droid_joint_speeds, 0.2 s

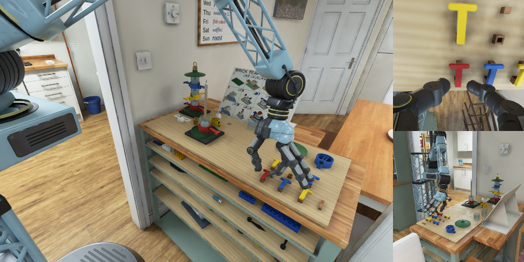R joints 48 53 -8 88 -6 46 59, 447 -605 58, -22 -1 -98, -30 -95 8, 26, tips 0 -26 176, 30 124 157, 0 24 178, -30 124 157. Torso joints 635. Camera -103 -609 471, 79 38 -48, 44 -90 1

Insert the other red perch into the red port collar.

[-0.01, 0.07, -0.01, -0.01, 0.01, -0.06, 0.01, 0.83, 0.000, 0.000, 0.000, 0.000, 0.000, 0.000, 0.000, 0.000, 0.000, 0.000, 0.000, 0.000, 0.000]
